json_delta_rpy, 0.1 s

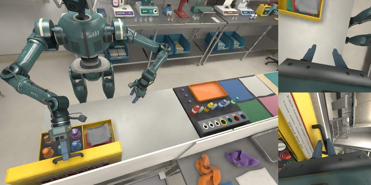R 736 -121 335, 84 3 -54, 54 2 84, 17. L 412 242 199, -2 -34 -94, -100 2 1, 56. Base. Camera 944 36 961, -58 26 -77, 27 96 13

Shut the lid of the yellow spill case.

{"right": {"position": {"x": -2.5, "y": 0.0, "z": -0.2}, "rotation": {"roll": 0.1, "pitch": 0.3, "yaw": -0.2}}}
